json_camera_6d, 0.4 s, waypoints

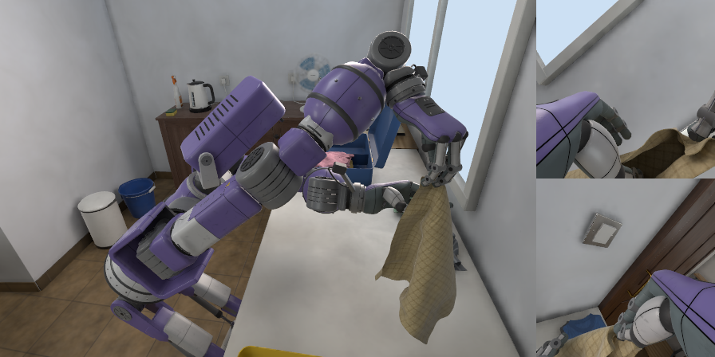R 289 -4 529, 13 92 37, 42 29 -86, 0, tips 14 46 124, 22 49 125, 6 54 126, -13 47 122. L 320 63 586, 60 40 -69, -80 35 -50, 40, tips 15 -20 125, 21 -74 125, 4 -75 125, -13 -75 122. Base. Camera 690, -7 -87 -49
{"right": {"position": [0.289, -0.004, 0.529], "rotation": [0.900, -0.267, 0.346, 0.417, 0.291, -0.861], "gripper": 0.000, "thumb": [0.014, 0.046, 0.124], "index": [0.022, 0.049, 0.125], "middle": [0.006, 0.054, 0.126], "ring": [-0.013, 0.047, 0.122]}, "left": {"position": [0.320, 0.063, 0.586], "rotation": [-0.041, -0.847, -0.530, -0.795, 0.349, -0.496], "gripper": 0.040, "thumb": [0.015, -0.020, 0.125], "index": [0.021, -0.074, 0.125], "middle": [0.004, -0.075, 0.125], "ring": [-0.013, -0.075, 0.122]}, "base": [0.000, 0.000, 0.000]}

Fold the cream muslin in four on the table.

{"right": {"position": [0.289, -0.004, 0.529], "rotation": [0.900, -0.266, 0.345, 0.417, 0.291, -0.861], "gripper": 0.000, "thumb": [0.020, 0.081, 0.104], "index": [0.019, 0.028, 0.115], "middle": [0.005, 0.040, 0.119], "ring": [-0.013, 0.047, 0.122]}, "left": {"position": [0.322, 0.089, 0.608], "rotation": [-0.018, -0.833, -0.552, -0.797, 0.346, -0.495], "gripper": 0.040, "thumb": [0.015, -0.020, 0.125], "index": [0.021, -0.075, 0.126], "middle": [0.004, -0.075, 0.125], "ring": [-0.013, -0.075, 0.122]}, "base": [0.000, 0.000, 0.000]}
